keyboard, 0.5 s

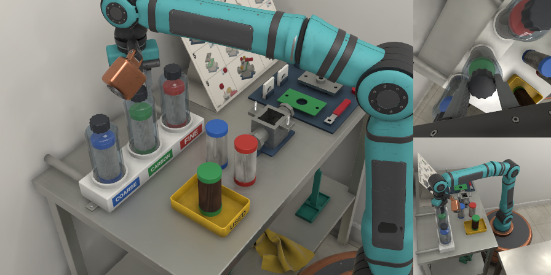R -177 737 1012, 0 100 0, 97 0 23, 40. Camera 1815, -1 66 75, 100 2 0

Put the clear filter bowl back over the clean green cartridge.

> a1 f1 x10
